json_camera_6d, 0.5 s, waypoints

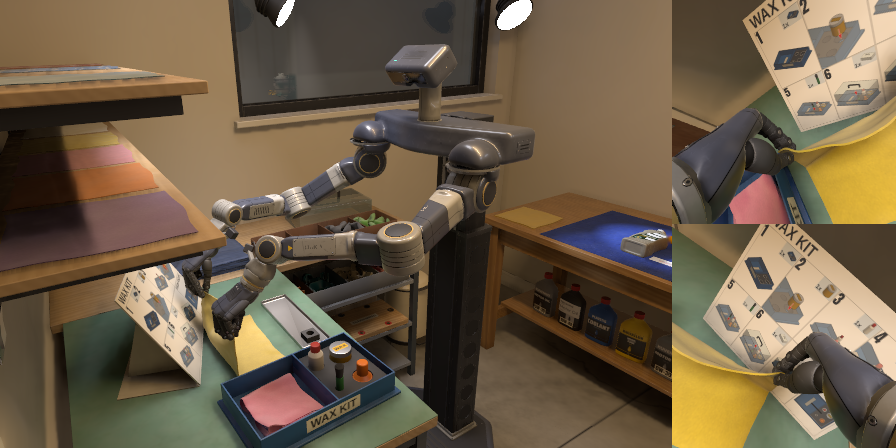R -379 194 1339, 10 97 24, -84 21 -50, 0, tips 16 39 126, 24 50 126, 9 52 127, -10 43 56, -22 42 51. L -255 263 1142, -1 90 43, 88 -19 44, 0, tips 14 -37 125, 25 -49 125, 8 -49 127, -10 -43 56, -22 -42 51. Base. Camera 1576, -3 -94 -35
{"right": {"position": [-0.379, 0.194, 1.339], "rotation": [0.529, 0.151, -0.835, -0.842, 0.213, -0.496], "gripper": 0.000, "thumb": [0.016, 0.039, 0.126], "index": [0.024, 0.050, 0.126], "middle": [0.009, 0.052, 0.127], "ring": [-0.010, 0.043, 0.056], "little": [-0.022, 0.042, 0.051]}, "left": {"position": [-0.255, 0.263, 1.142], "rotation": [-0.477, -0.380, 0.793, 0.879, -0.191, 0.437], "gripper": 0.000, "thumb": [0.014, -0.037, 0.125], "index": [0.025, -0.049, 0.125], "middle": [0.008, -0.049, 0.127], "ring": [-0.010, -0.043, 0.056], "little": [-0.022, -0.042, 0.051]}, "base": [0.000, 0.000, 0.000]}

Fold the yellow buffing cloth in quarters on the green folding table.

{"right": {"position": [-0.362, 0.209, 1.356], "rotation": [0.535, 0.150, -0.831, -0.842, 0.168, -0.512], "gripper": 0.000, "thumb": [0.017, 0.059, 0.119], "index": [0.022, 0.043, 0.123], "middle": [0.006, 0.041, 0.122], "ring": [-0.011, 0.043, 0.056], "little": [-0.021, 0.041, 0.051]}, "left": {"position": [-0.236, 0.279, 1.160], "rotation": [-0.473, -0.378, 0.796, 0.879, -0.144, 0.454], "gripper": 0.000, "thumb": [0.016, -0.056, 0.118], "index": [0.021, -0.040, 0.122], "middle": [0.006, -0.041, 0.121], "ring": [-0.010, -0.043, 0.056], "little": [-0.021, -0.041, 0.052]}, "base": [0.000, 0.000, 0.000]}
